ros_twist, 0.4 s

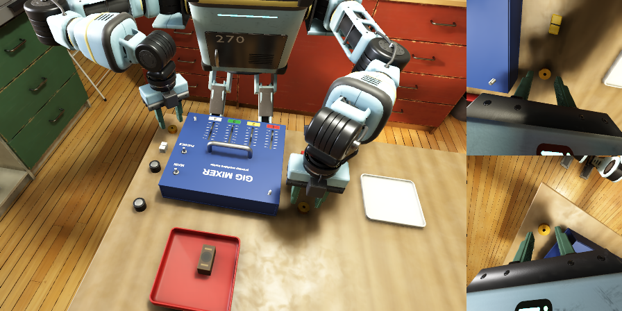R 428 -198 874, 0 1 -100, -59 81 1, 42. L 665 150 876, 0 0 -100, 14 99 0, 42. Base. Camera 1014 -5 1420, -65 -2 -76, -5 100 2

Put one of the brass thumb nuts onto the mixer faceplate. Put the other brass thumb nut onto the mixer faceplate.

right_twist: {linear: {x: 0.002, y: 0.002, z: -0.062}, angular: {x: 0.00, y: -0.02, z: 0.02}}
right_gripper: {position: 0.042}
left_twist: {linear: {x: 0.002, y: 0.001, z: -0.063}, angular: {x: 0.00, y: 0.00, z: 0.00}}
left_gripper: {position: 0.042}
cmd_vel: {linear: {x: 0.000, y: 0.000}, angular: {z: 0.000}}
